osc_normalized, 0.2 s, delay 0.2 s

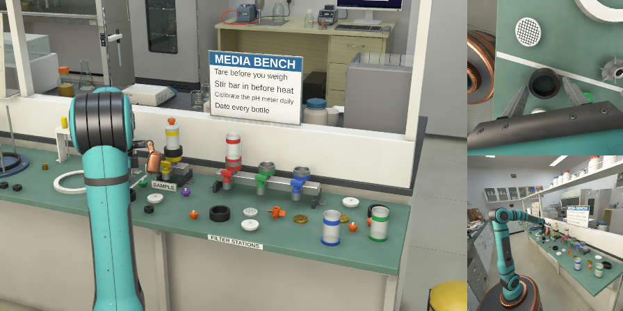R 591 280 31, 0 0 -100, 88 47 0, 68. Camera -781 -561 796, 87 31 -38, 33 -94 -1

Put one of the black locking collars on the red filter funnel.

[0.002, -0.001, -0.004, 0.000, 0.000, 0.000, -0.25]
